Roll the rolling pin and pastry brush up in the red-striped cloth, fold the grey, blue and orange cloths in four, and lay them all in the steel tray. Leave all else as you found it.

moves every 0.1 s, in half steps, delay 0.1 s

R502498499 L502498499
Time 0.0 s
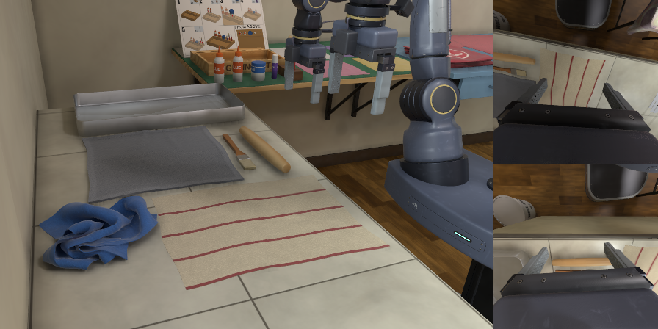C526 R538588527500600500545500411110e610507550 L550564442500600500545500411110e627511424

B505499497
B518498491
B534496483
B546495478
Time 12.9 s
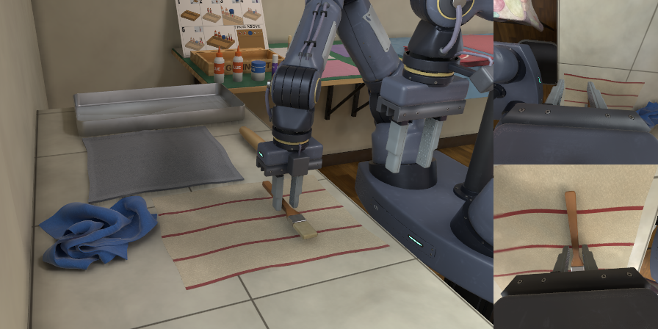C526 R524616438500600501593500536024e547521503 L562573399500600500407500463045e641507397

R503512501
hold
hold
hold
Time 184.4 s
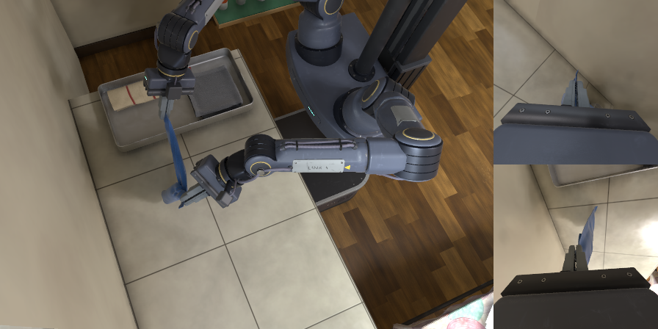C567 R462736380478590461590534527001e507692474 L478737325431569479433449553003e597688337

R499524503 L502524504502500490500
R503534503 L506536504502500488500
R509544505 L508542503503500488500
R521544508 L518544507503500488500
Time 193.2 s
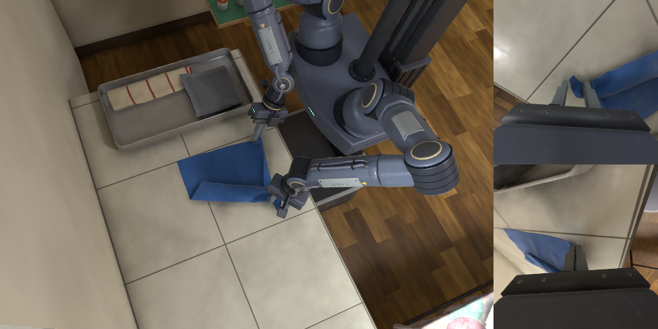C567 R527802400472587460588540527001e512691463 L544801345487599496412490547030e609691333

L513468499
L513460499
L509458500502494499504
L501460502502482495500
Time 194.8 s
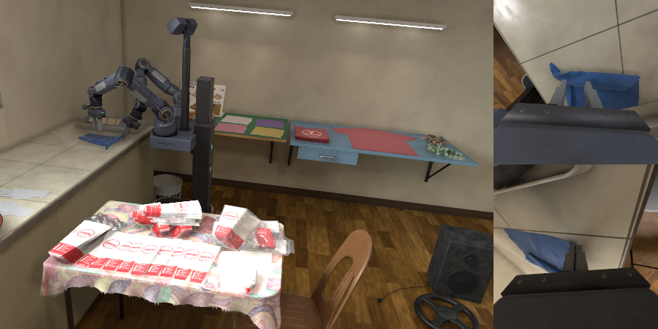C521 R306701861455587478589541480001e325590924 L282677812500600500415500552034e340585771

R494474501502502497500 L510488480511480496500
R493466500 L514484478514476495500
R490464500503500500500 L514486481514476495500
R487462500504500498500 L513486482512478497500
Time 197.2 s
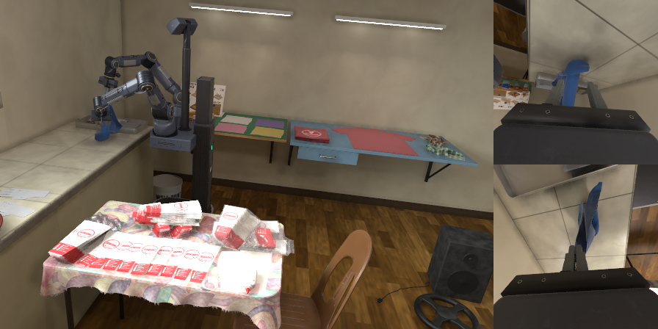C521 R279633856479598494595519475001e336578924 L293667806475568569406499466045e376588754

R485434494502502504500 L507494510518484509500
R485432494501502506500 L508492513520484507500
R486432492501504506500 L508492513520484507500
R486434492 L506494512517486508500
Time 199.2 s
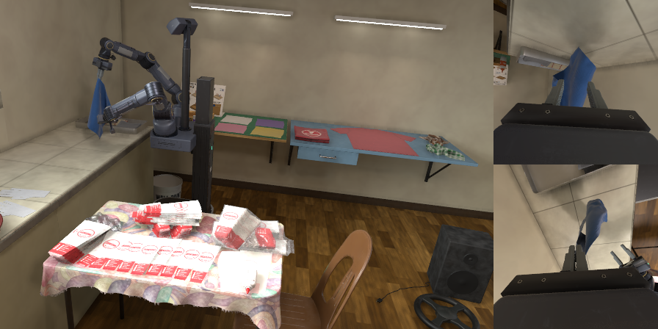C521 R273609853474597496593524472001e337578911 L295665810454547576414500448045e387598747

hold
hold
hold
hold
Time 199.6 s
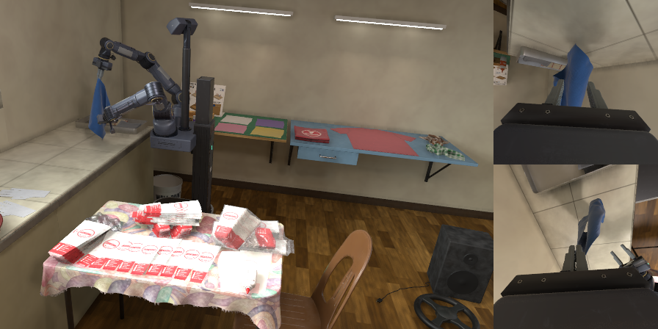C521 R273609853474597496593524472001e337578911 L295665810454547576414500448045e387598747

hold
hold
hold
hold
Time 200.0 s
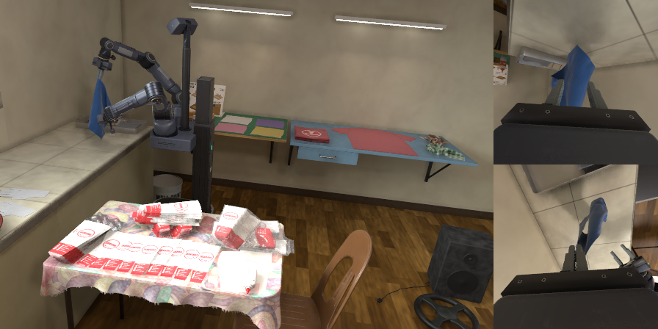C521 R273609853474597496593524472001e337578911 L295665810454547576414500448045e387598747

hold
hold
hold
hold
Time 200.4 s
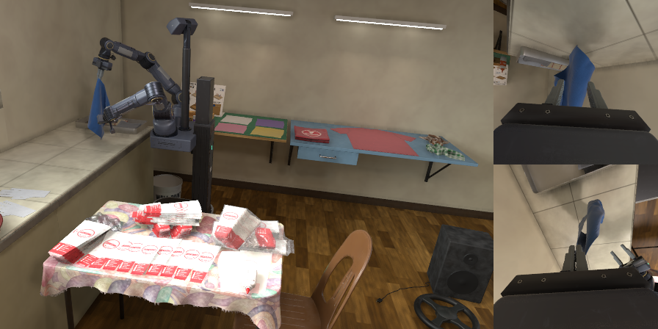C521 R273609853474597496593524472001e337578911 L295665810454547576414500448045e387598747

hold
hold
hold
hold
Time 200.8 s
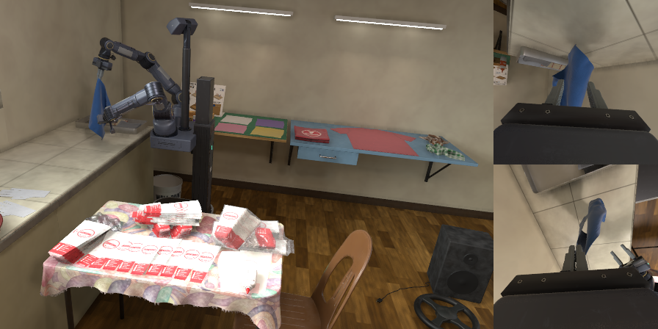C521 R273609853474597496593524472001e337578911 L295665810454547576414500448045e387598747

hold
hold
hold
hold
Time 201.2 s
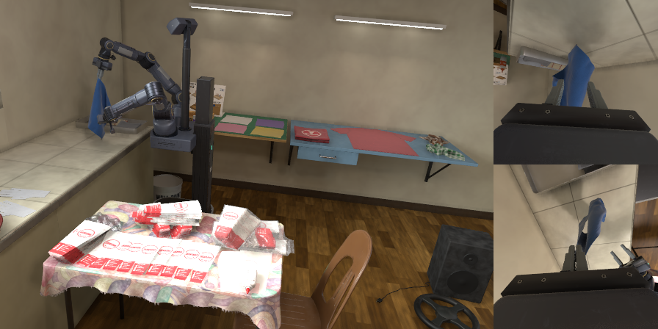C521 R273609853474597496593524472001e337578911 L295665810454547576414500448045e387598747

hold
hold
hold
hold
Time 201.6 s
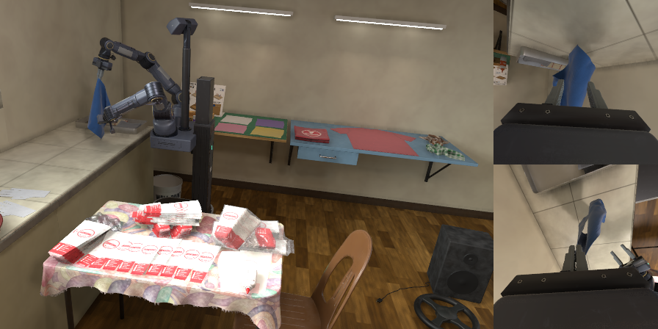C521 R273609853474597496593524472001e337578911 L295665810454547576414500448045e387598747

hold
hold
hold
hold
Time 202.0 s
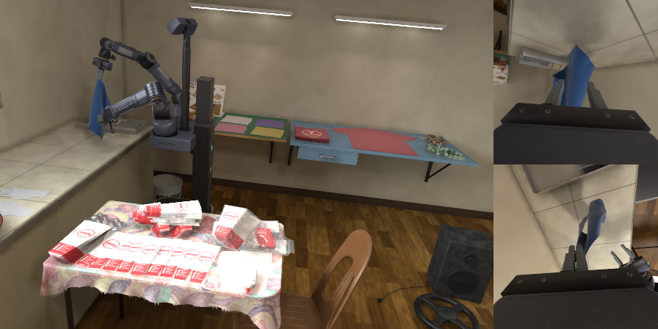C521 R273609853474597496593524472001e337578911 L295665810454547576414500448045e387598747

hold
hold
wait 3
L497496518502512501491
L490494533504526501500
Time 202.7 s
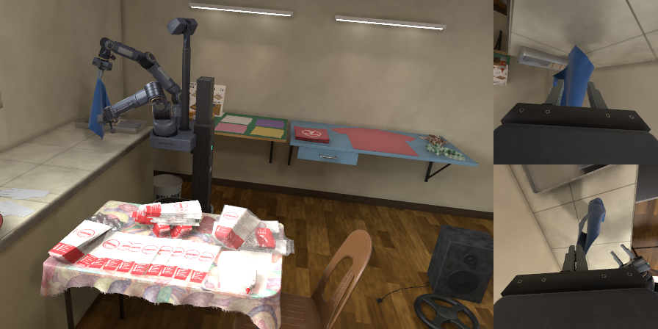C521 R273609853474597496593524472001e337578911 L295665810455547576414500449045e385599746

L487494538504532501500
L488494536504530501500
L489492537504530501500
R504498501 L491492536504530501500
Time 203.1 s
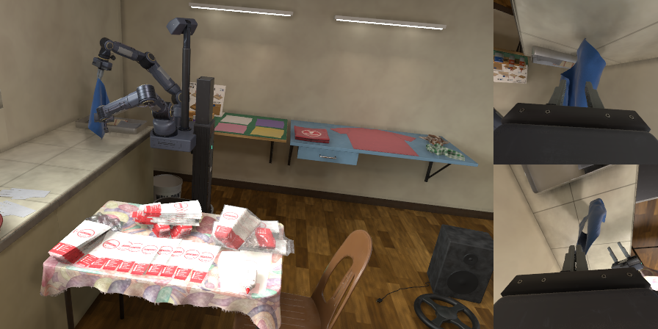C521 R273609853474597496593524472001e337578911 L291664818473543586405501470036e372604744

L489492534504530501500
L488492536504530501500
L489492534504530501500
L489492534504532501500
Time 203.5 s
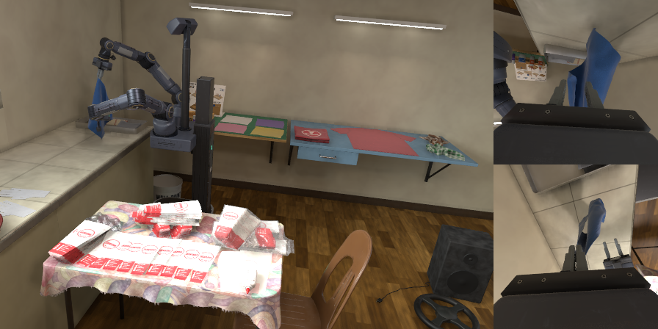C521 R273609852474596496593524472001e337578911 L289662825494540591400501493036e358610745

L489492534504532501500
L490494533504528501500
L494496521502516501500
hold
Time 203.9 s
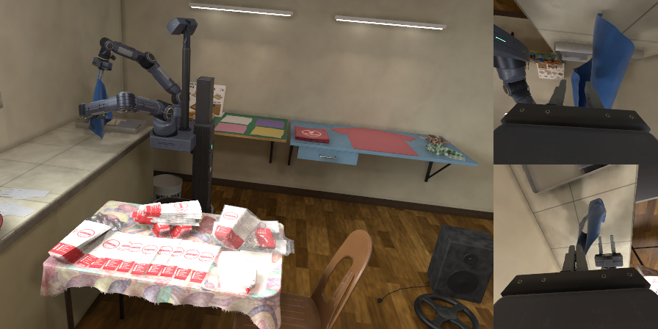C521 R273609852474597496593524472001e337578911 L286661832514537592401500515036e346615748

L504496501500500500500
hold
hold
hold
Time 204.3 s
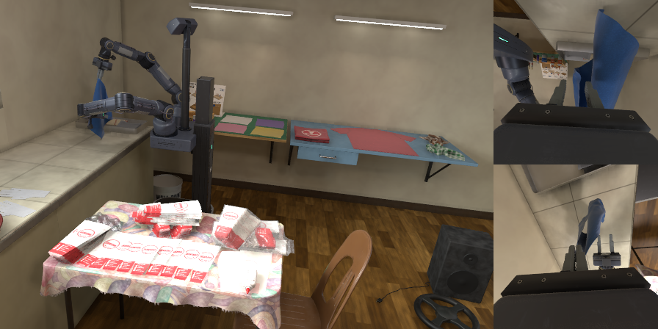C521 R273609852474597496593524472001e337578911 L286661832514537592401500515036e346615748

hold
hold
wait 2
L506504519500500500494
L509510537
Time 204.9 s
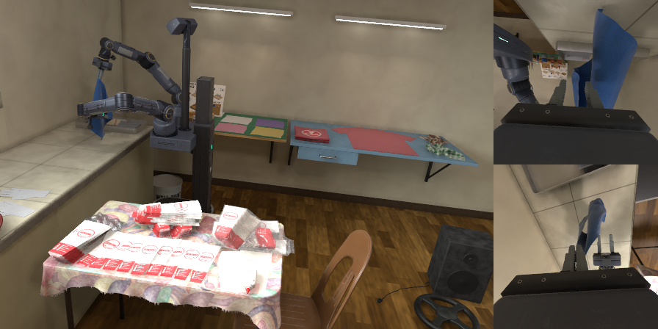C521 R273609852474597496593524472001e337578911 L286662834514537592401500515036e345615748

L511514546
L510516543
L511516541
L510516543
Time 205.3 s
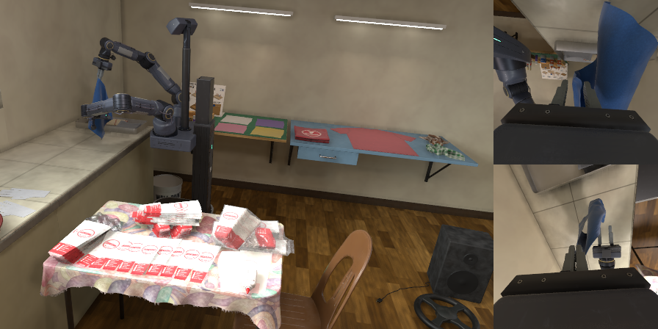C521 R273609852474597496593524472001e337578911 L288666843514537592401501515030e342617749

L510514543
L510514540
L508508526
hold
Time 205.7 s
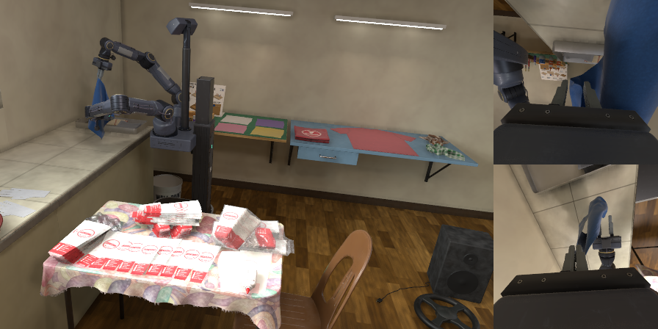C521 R273609852474597496593524472001e337578911 L289668850514537592401501515030e339619751

hold
hold
hold
hold
